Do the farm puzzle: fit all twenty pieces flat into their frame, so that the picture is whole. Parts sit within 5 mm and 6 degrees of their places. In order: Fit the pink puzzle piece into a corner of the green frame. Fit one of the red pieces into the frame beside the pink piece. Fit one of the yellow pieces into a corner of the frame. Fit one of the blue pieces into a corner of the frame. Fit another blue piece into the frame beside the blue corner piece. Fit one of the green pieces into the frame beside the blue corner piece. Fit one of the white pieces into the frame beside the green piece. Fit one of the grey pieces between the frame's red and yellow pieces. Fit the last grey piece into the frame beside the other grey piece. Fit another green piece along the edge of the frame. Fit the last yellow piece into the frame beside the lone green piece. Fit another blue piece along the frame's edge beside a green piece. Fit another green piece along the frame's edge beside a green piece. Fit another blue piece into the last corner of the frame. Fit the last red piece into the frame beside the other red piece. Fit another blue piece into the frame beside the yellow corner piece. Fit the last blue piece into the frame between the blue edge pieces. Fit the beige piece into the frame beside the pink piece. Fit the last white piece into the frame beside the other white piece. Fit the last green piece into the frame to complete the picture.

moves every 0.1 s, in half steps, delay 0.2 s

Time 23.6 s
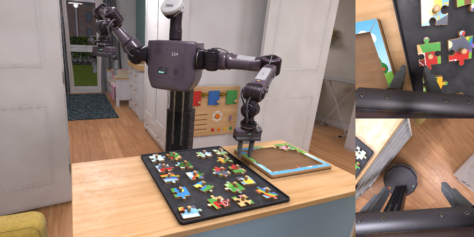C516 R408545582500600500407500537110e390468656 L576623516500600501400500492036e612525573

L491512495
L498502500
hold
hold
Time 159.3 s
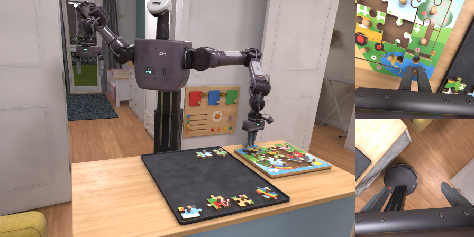C516 R394545567500600500405500531110e371468639 L596623556500600500415500447011e602519621

L498506502
L498510500
L498510502
L498508502
L498508502
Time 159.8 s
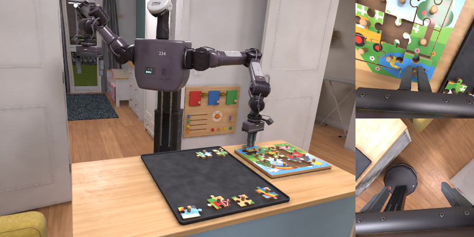C516 R394545567500600500405500531110e371468639 L596625556500600500415500447011e602519620

L498510502
L498510502
L500508502
L500508502
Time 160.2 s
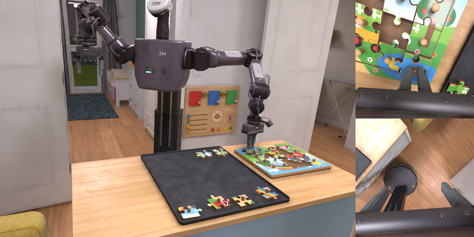C516 R394545567500600500405500531110e371468639 L596628556500600500415500447011e602519619

L498510502
L498510502500500498500
L498508502
L498508502
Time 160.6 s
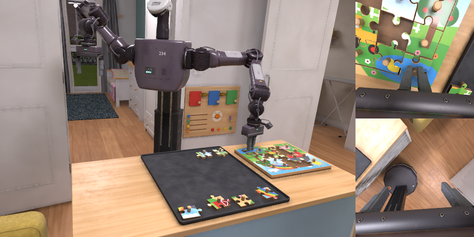C516 R394545567500600500405500531110e371468639 L596630556500600500415500447011e603519618

L500508502
L500504502
L498498502
hold
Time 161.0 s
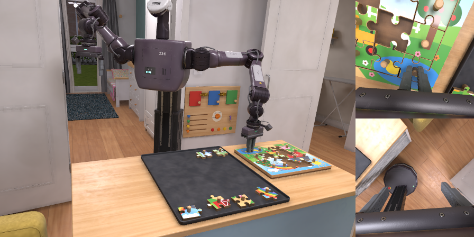C516 R394545567500600500405500531110e371468639 L596632556500600500415500447011e603520616

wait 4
L498498500500500500525
hold
hold
hold
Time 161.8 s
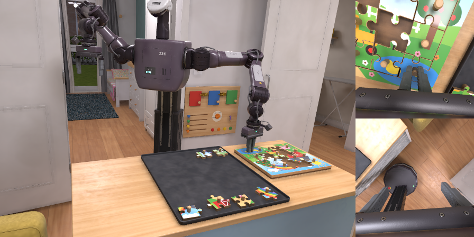C516 R394545567500600500405500531110e371468639 L596632556500600500415501447011e603520616

hold
hold
hold
L498486502
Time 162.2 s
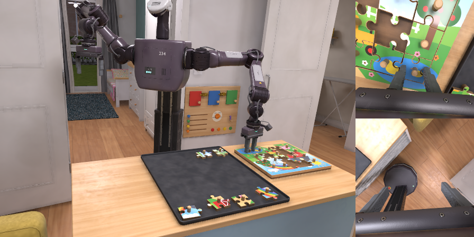C516 R394545567500600500405500531110e371468639 L596632556500600500415501447036e603520616

L500464502
L501448504
L499440504
L499454504
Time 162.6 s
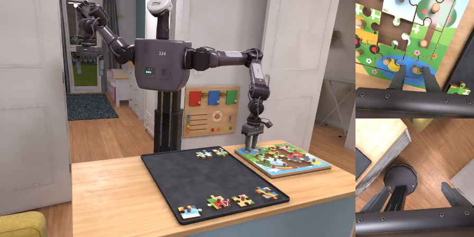C516 R394545567500600500405500531110e371468639 L596627556500600500415501447036e603519618

L498480502
hold
hold
hold
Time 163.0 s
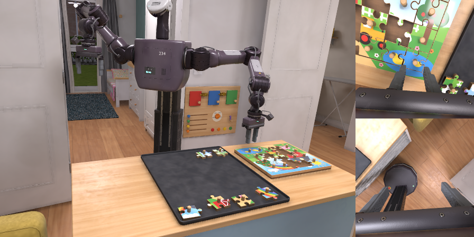C516 R394545567500600500405500531110e371468639 L596620557500600500415501447036e602517622

hold
B500500498
B500500489
B500500472
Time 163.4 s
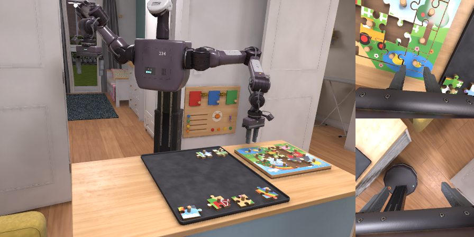C516 R394545567500600500405500531110e371468639 L596620556500600500415501447036e602517621

B500500455
B501500444
B501500440
B501499442
